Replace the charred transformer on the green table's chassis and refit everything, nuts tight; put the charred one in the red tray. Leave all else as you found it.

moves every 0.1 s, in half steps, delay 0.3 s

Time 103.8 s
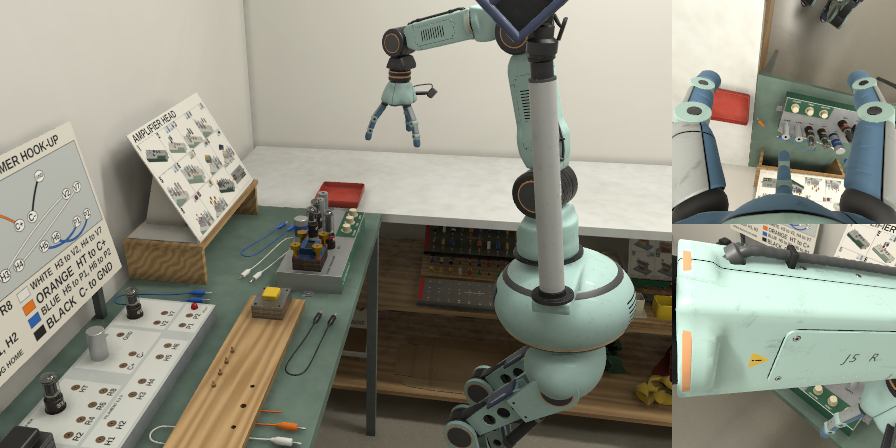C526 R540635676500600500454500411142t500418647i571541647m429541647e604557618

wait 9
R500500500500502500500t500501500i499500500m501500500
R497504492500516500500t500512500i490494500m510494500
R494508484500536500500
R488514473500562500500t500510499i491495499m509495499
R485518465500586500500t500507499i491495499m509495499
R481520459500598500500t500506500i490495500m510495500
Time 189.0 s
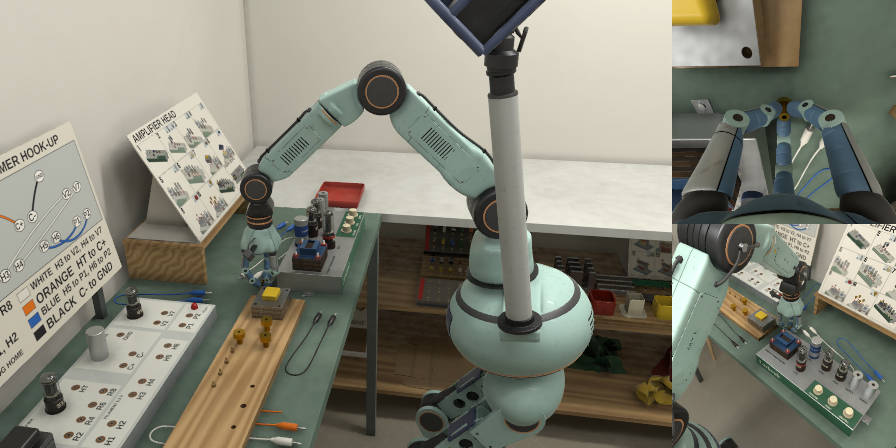C526 R453698585500600500425500566009t500489648i511506648m488507648e523581585

Ri489494493m512493493
hold
hold
hold
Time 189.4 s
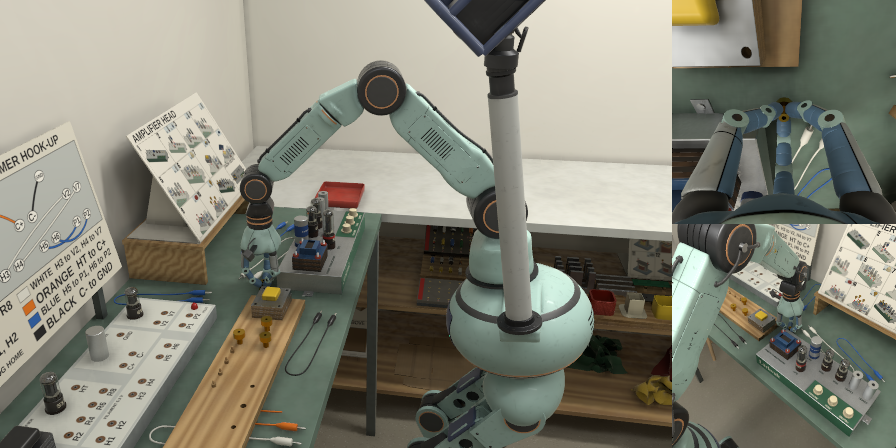C526 R453698585500600500425500566007t500490647i509505646m489506647e522581585

hold
R500496500
R500488500
R500474500i490493494
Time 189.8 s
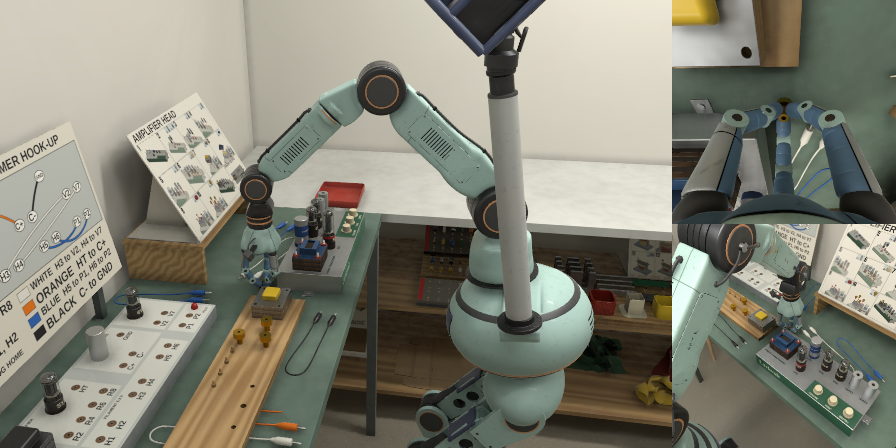C526 R453698585500600500425500566007t500490647i509506646m489506647e522581585

R500458500
R502438496500498500500
R501416494500494500500
R503422475502474501500
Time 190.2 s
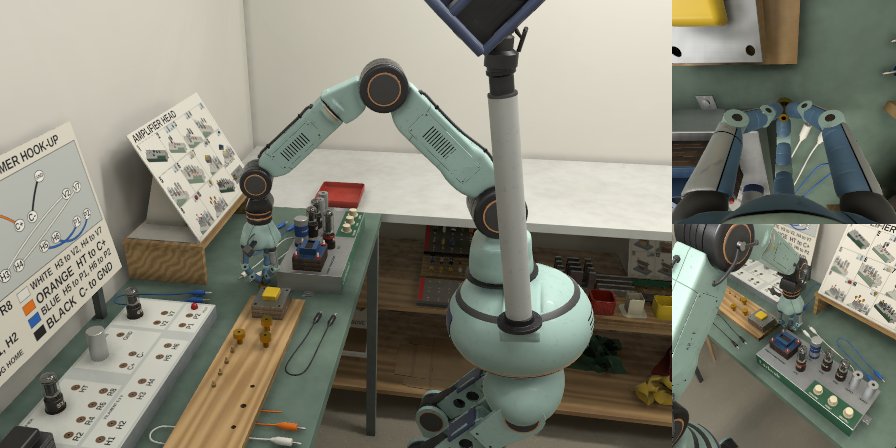C526 R453692585499600500425499566007t500490647i509505646m489506647e525579585

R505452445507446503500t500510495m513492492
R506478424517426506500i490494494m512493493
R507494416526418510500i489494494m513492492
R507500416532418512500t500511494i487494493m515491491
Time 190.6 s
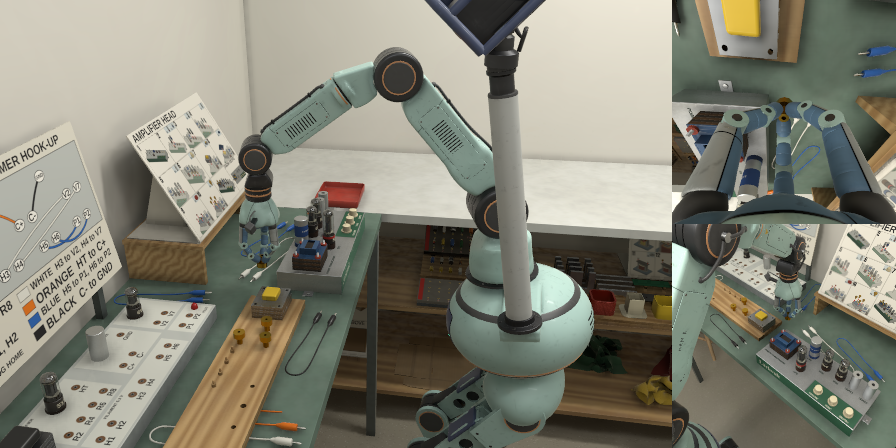C526 R453678581498600501416498555007t500490647i509505646m489506647e530574584

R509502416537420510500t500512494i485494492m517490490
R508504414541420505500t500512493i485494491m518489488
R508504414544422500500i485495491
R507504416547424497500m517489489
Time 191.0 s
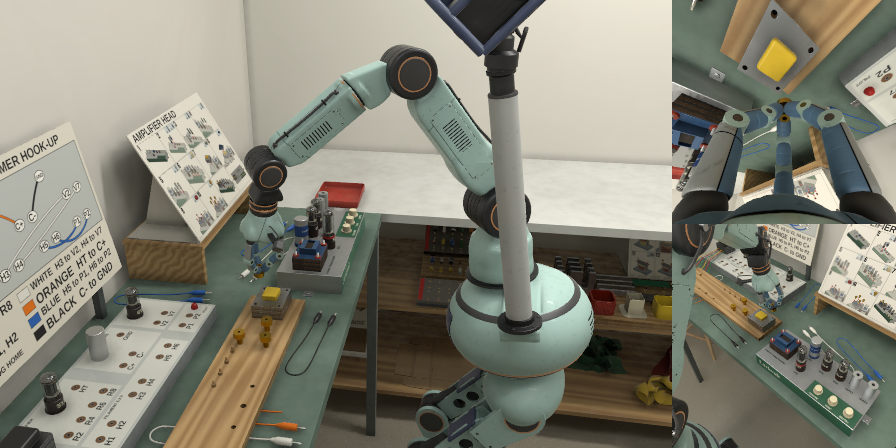C526 R454677563486597518401487495006t500491646i509504646m489506647e535571575

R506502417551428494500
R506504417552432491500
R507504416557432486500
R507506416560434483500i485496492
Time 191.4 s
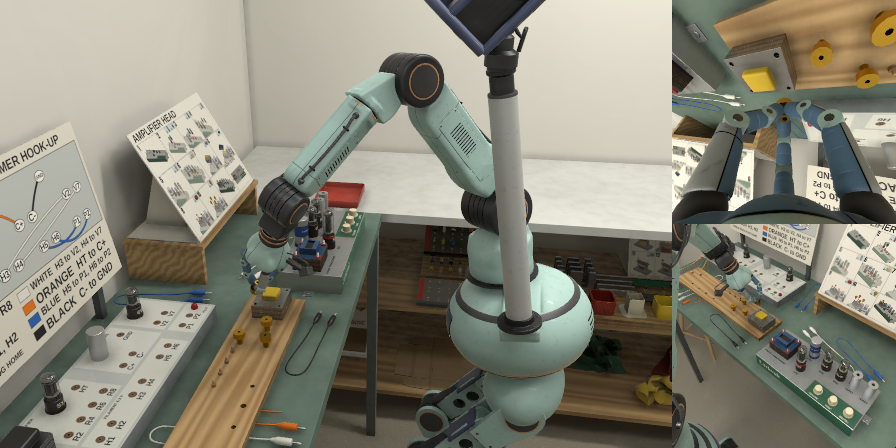C526 R456677545470588537422499438005t500491646i509504646m488506647e536573563

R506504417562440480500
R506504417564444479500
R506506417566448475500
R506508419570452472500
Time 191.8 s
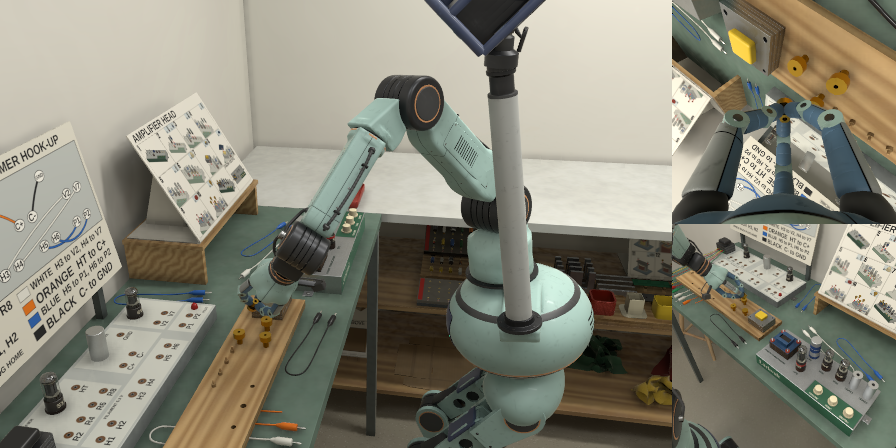C526 R457678527456572554463540416005t500491646i509504646m488506647e533580547

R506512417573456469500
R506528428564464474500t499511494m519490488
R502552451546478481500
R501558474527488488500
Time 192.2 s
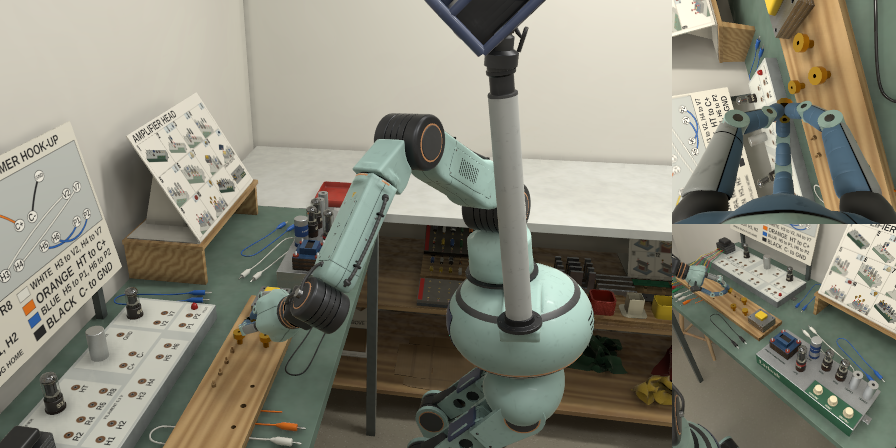C526 R458678509445551566506581442005t500492646i508505646m487506647e532593529

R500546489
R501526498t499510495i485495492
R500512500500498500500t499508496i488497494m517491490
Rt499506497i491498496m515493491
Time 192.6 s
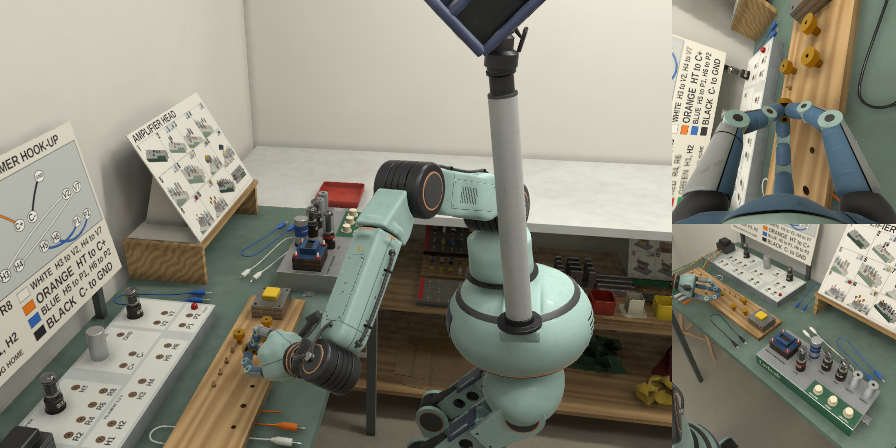C526 R458688499441538572524593471005t500492646i508505646m488506647e532611515

Rt499506497
Rt499507497m517492491
R499504502t499507497m517491490
R499516502
